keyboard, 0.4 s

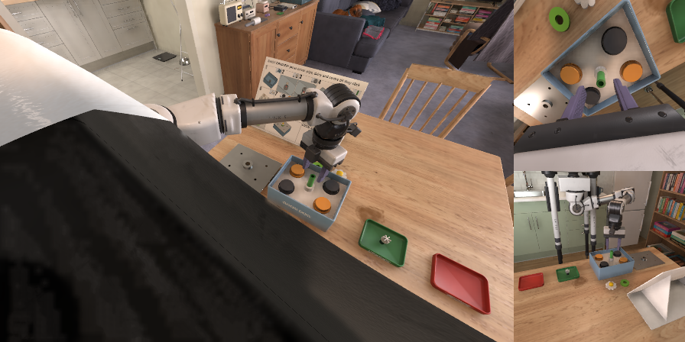R 169 445 359, 0 100 1, 56 1 -83, 51. Base. Camera 589, 0 78 63, 100 0 0

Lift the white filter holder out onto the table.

> d2 f3 s1
